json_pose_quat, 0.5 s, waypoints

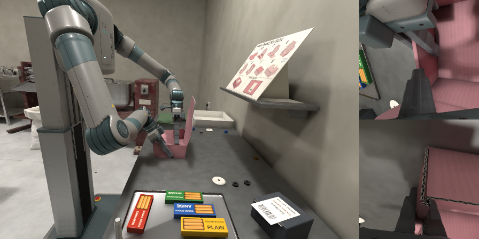R 443 -74 23, 59 -3 -81, 5 100 0, 10. L 473 -68 93, 3 -52 -85, 5 85 -52, 0. Base. Camera 418 -889 461, 7 96 -28, 100 -6 6
{"right": {"position": [0.443, -0.074, 0.023], "rotation": [0.308, 0.024, 0.951, -0.009], "gripper": 0.010}, "left": {"position": [0.473, -0.068, 0.093], "rotation": [0.021, 0.021, 0.962, -0.272], "gripper": 0.000}, "base": [0.000, 0.000, 0.000]}

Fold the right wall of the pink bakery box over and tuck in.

{"right": {"position": [0.442, -0.073, 0.025], "rotation": [0.308, 0.028, 0.951, -0.010], "gripper": 0.025}, "left": {"position": [0.472, -0.069, 0.070], "rotation": [0.025, 0.019, 0.965, -0.259]}}
